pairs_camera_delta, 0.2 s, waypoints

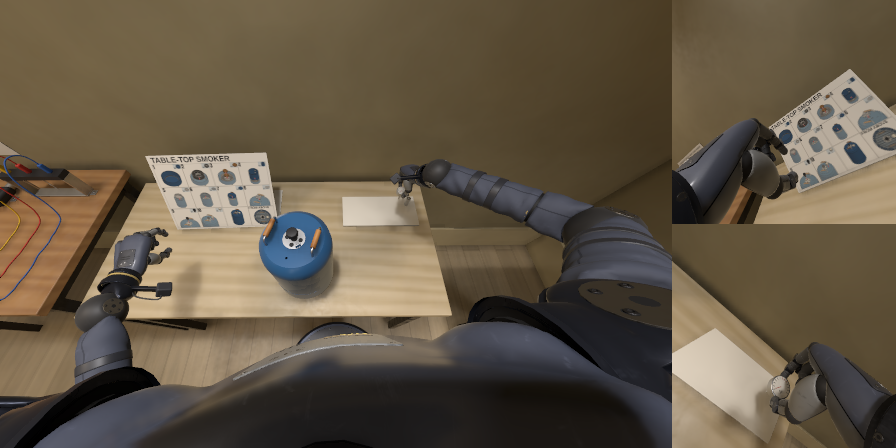R 235 -122 797, 0 49 87, -12 -86 49, 17, tips 15 24 124, 15 68 125, 6 45 63, -10 43 56, -22 42 51. L -471 52 620, -10 -8 99, 14 98 10, 17, tips 16 -25 124, 15 -69 125, 7 -44 74, -10 -40 65, -21 -40 59. Base. Head -10 60. Camera 823, 0 -50 -87

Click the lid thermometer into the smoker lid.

R: position x=-80 y=+26 z=-96 rotation rx=-0.6 ry=-12.6 rz=-21.4 grip=-15 thumb thumb_x=+1 thumb_y=+23 thumb_z=-7 index index_x=+3 index_y=-21 index_z=-7 middle middle_x=+0 middle_y=+0 middle_z=+0 ring ring_x=+0 ring_y=+0 ring_z=+0 little little_x=+1 little_y=+0 little_z=+0 | L: position x=+0 y=+0 z=+0 grip=-1 thumb thumb_x=+0 thumb_y=+1 thumb_z=+0 index index_x=+0 index_y=+0 index_z=+0 middle middle_x=+0 middle_y=+0 middle_z=+0 ring ring_x=+0 ring_y=+0 ring_z=+0 little little_x=+0 little_y=+0 little_z=+0 | base forward=+0 left=+0 turn_left=+0.0 | head pan=+0.1 tilt=-0.1
